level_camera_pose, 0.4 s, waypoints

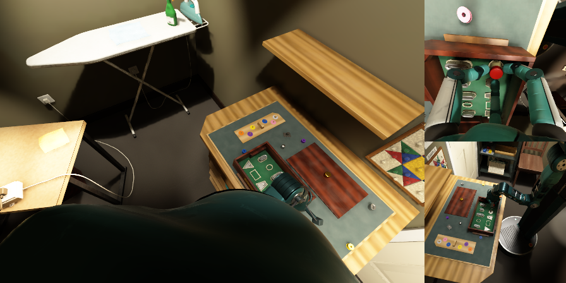R 267 706 141, -3 100 -2, -100 -3 -9, 29, tips 0 -22 152, 21 12 152, -19 11 152. Base. Camera 765, 0 86 52, 100 0 0
R567676285497600498400497491029t500500500i500500500m500500500 B500500500

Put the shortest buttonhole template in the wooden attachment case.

R579666285501600497400501496034t500497500i502501500m497502500
